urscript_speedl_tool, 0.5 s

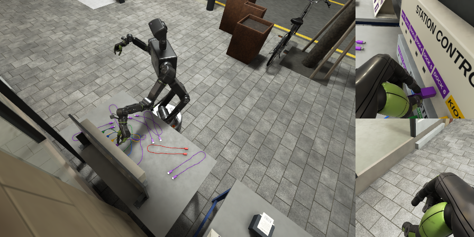R -578 1126 1600, -23 79 -56, -93 0 38, 18, tips 15 24 124, 15 70 125, 6 44 74, -10 40 66, -21 39 60. L -343 1103 524, -46 68 -57, -77 0 64, 0, tips 12 -40 123, 16 -57 125, 6 -45 63, -10 -42 56, -22 -42 51. Base. Camera 1310, 6 82 57, 100 -8 0

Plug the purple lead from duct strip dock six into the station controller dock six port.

speedl(in_tool([0.003, 0.002, 0.003, 0.00, 0.00, 0.00]), a=5) # right
rq_move(207) # right
set_thumb([0.000, 0.000, 0.000]) # right
set_index([0.000, 0.000, 0.000]) # right
set_middle([0.000, 0.000, 0.000]) # right
set_ring([0.000, 0.000, 0.000]) # right
set_little([0.000, 0.000, 0.000]) # right
speedl(in_tool([-0.015, 0.002, -0.057, -0.01, -0.01, 0.01]), a=5) # left
rq_move(203) # left
set_thumb([-0.001, 0.037, 0.004]) # left
set_index([-0.005, -0.039, 0.004]) # left
set_middle([0.000, 0.003, 0.015]) # left
set_ring([0.000, 0.002, 0.013]) # left
set_little([0.000, 0.004, 0.015]) # left
set_base([0.001, 0.000, -0.003])
